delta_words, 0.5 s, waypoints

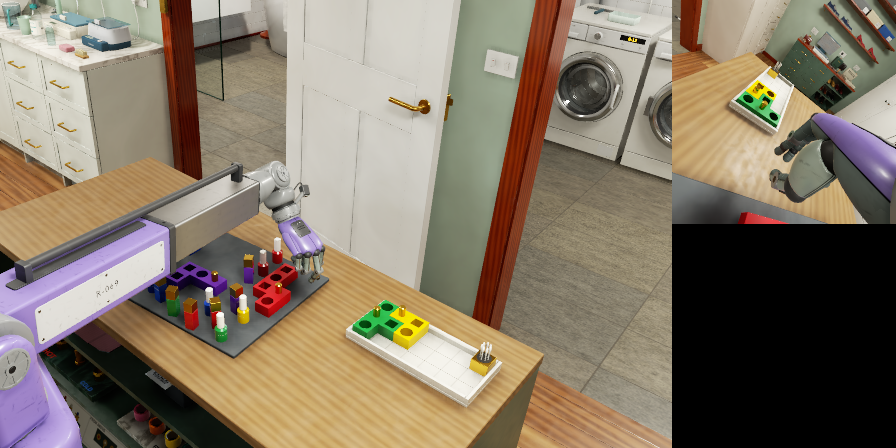R -19 867 1214, 1 100 0, 70 -1 -72, 19, tips 15 31 122, 24 65 123, 6 65 123, -9 31 78, -19 32 70. Base. Camera 982, 3 52 86, 100 -5 0

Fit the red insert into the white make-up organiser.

R left 70 away 23 ccw 4 tipleft 1t500499500i499501500m500500500r500500499l501501500 B500500500
